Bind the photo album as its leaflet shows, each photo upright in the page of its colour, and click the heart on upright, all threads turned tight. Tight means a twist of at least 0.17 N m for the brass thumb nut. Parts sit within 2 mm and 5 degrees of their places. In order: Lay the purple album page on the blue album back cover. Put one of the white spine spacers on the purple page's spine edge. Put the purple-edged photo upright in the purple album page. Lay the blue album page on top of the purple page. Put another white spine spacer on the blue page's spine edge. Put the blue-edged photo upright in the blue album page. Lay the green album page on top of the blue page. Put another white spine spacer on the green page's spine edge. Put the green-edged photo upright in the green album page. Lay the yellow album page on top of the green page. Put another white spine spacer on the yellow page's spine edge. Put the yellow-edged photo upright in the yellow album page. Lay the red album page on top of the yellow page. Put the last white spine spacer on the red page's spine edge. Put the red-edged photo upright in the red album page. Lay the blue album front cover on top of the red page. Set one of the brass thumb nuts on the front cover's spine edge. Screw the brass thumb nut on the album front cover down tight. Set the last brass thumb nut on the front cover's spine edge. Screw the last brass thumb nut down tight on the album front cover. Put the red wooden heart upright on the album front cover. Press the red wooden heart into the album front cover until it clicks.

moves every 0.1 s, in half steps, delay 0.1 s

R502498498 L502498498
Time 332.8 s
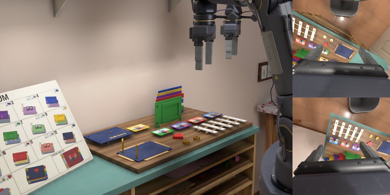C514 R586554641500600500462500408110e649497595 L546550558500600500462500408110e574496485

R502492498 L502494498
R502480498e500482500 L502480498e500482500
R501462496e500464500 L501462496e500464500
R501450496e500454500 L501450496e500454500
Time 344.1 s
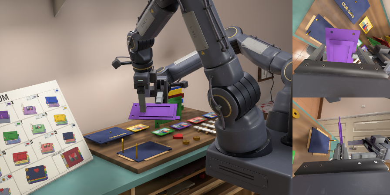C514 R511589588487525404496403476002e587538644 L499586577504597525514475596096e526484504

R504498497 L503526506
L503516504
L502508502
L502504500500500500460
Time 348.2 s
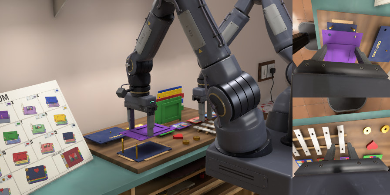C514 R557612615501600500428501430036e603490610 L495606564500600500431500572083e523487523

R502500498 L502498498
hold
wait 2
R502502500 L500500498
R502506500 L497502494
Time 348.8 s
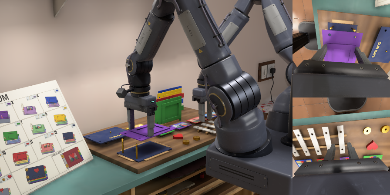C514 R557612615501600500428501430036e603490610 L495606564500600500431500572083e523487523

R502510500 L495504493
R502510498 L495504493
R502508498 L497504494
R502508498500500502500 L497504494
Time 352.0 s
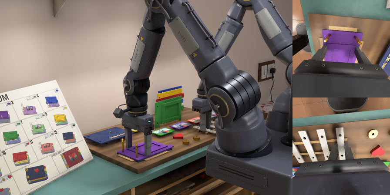C514 R557622615500600500428500430019e595495612 L492622561500600500431500573083e515494531

hold
hold
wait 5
R502476498 L502498500500500500510
R497452494 L502496500500500502513
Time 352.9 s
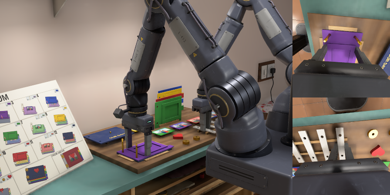C514 R557622615500600500428500430019e595495612 L492622561500600500431500573083e515495531

R479432481 L502480500
R459428463 L502458498500500500500
R433446441 L499432494
R412472421 L496414488500502500500
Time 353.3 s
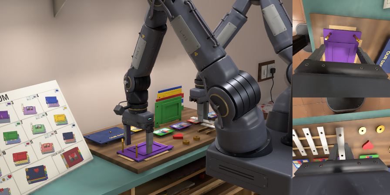C514 R552610611500600500428500430019e601490608 L492618561499600500431499573096e517492529

R401492411 L487410465500508500500
R397498409 L477412439500514500500
R399500409 L470424417500518500500
R399502411 L469434407498520500500
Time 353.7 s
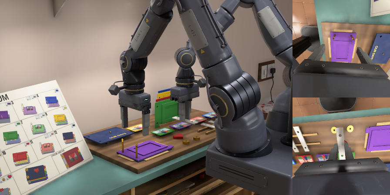C514 R532606594501600501428501430019e588493599 L489600555499600501435499576096e525485512

R399502411 L466440402498522500500
R399502413 L465442404498522500500
R401502413 L465440404498522500500
R406502416 L467442408498520500500
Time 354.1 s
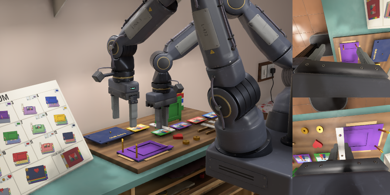C514 R511607576501600501428501430019e573503587 L482587535499600501447499585096e532483495

R417500429 L473450419500516500500
R436500444 L479462438500512500500
R454500462 L486472458
R470498474 L490480471498504500500
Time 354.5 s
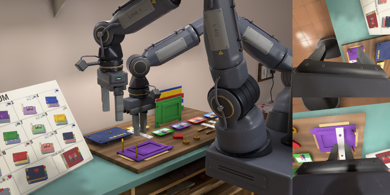C514 R493607561501600501428501430019e562516577 L475577518500600501458499591096e539482488

R486498488 L496488484
hold
hold
hold
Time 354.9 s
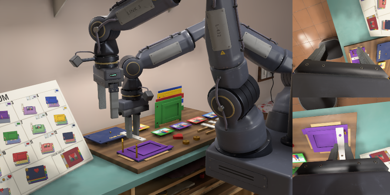C514 R488608557500600500428500430019e559520574 L473575514500600500460500592096e540482487

R502498498
R499500496
R497504494
R495504495
R495504493
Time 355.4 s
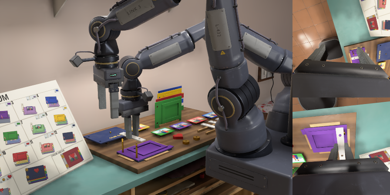C514 R488608556500600500428500430019e559521573 L473575514500600500460500592096e539482487

R495502493
R497504494
R497504494
R497504494
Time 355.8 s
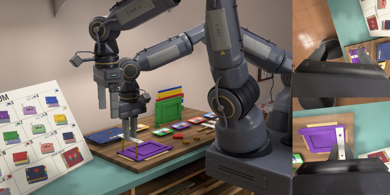C514 R486609555500600500428500430019e558523572 L473575514500600500460500592096e539482487

R499506496
R502510500
R504510501
R504498499
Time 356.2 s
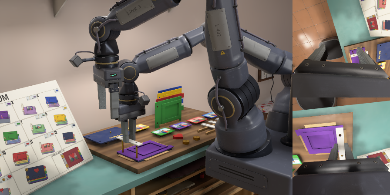C514 R485610554500600500428500430019e557525572 L473575514500600500460500592096e539482487

R502492500
hold
hold
hold
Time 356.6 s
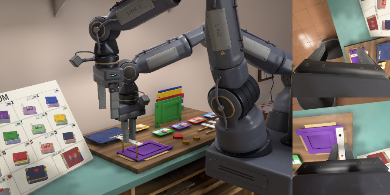C514 R485610554500600500428500430019e557525572 L473575514500600500460500592096e539482487

hold
R504498501
R504496501
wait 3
R504500501
R504502501
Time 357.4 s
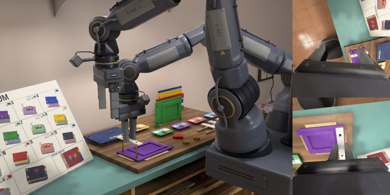C514 R486610554500600500428500430019e557524572 L473575514500600500460500592096e539482487

R502506502
R502510500
R502512500
R504510499
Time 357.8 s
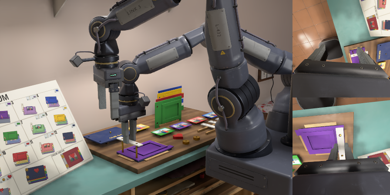C514 R486612555500600500428500430019e557525572 L473575514500600500460500592096e539482487

R502508500
R502510500
R502510500
R504510501
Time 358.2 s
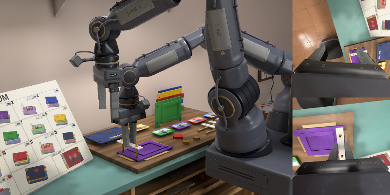C514 R485614554500600500428500430019e556526572 L473575514500600500460500592096e539482487

R504510501
R502510500
R502510500
R502510500
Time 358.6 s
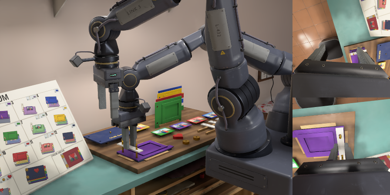C514 R486616555500600500428500430019e556527572 L473575514500600500460500592096e539482487

R504510499
R502508500
R502508502
R502510502
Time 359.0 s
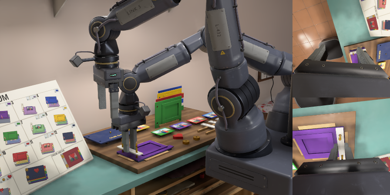C514 R486619554500600500428500430019e555529571 L473575514500600500460500592096e539482487

R504510499
R504510499
R502510500
R502510500
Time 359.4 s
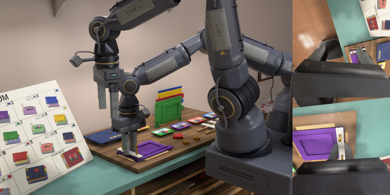C514 R486621555500600500428500430019e555530571 L473575514500600500460500592096e539482487

hold
hold
R504500501500500500510
R504500501500500500505
hold
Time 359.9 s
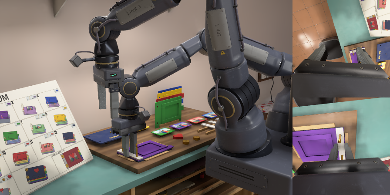C514 R486623555500600500428500430019e555530571 L473575514500600500460500592096e539482487

hold
hold
hold
R502492500
R502474500
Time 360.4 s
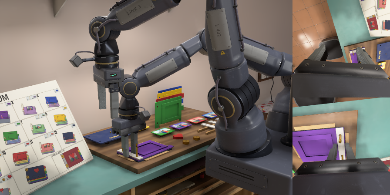C514 R486623555500600500428501430024e555530571 L473575514500600500460500592096e539482487

R502448502500500502540
R507422505500500502540
R517410522500494500540
R540432557500472500539
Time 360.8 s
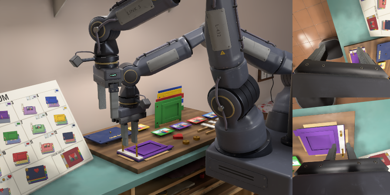C514 R486611556499600501428500430037e557525572 L473575514500600500460500592096e539482487

R559460593500452500500
R572482609500440498500
R574494609500434498500
R572498609500428500500
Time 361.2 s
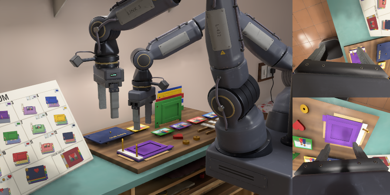C514 R498603574500600500457500410068e566511585 L474575514500600500460500592096e539482487

R572498609500424500500
R574498611500424500500
R574498611502424498500
R572498611502424500500
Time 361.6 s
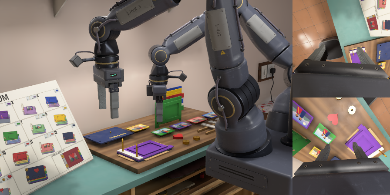C514 R513603597499600500510500400068e578504604 L473575514500600500460500592096e539482487

R571498607500428500500
R571500607500434498500
R564506598500444498500
R551524580500458500500
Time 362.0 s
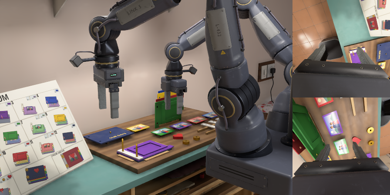C514 R527603620500600500556500417068e592502620 L474575514500600500460500592096e539482487

R538538553500472500500
R520538526
R507530509502496500500
R502516502
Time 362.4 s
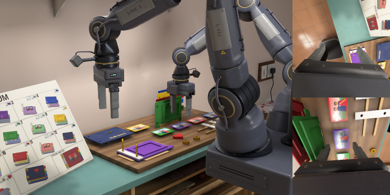C514 R534611629500600500570500428068e597504628 L474575514500600500460500592096e539482487

R502504500
hold
hold
R504516499
R504532499
